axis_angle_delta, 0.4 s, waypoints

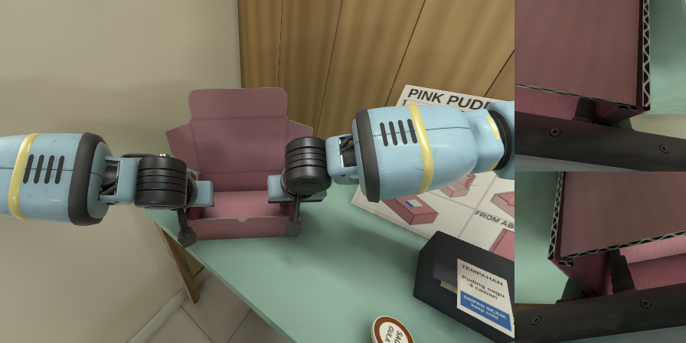R 597 -79 27, 48 0 -88, -3 100 -2, 20. L 598 145 29, 61 2 -80, -3 100 -1, 9. Base. Head 0 38. Camera 229 0 407, 79 0 -62, 0 -100 0

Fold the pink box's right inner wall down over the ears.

right position: 0.8 0.0 -0.8; rotation: -0.17 -0.99 -0.02 8.9; gripper: 2.0
left position: -0.1 0.0 0.0; rotation: -0.22 0.03 -0.98 0.8; gripper: 0.0
base: 0.0 0.0 0.0
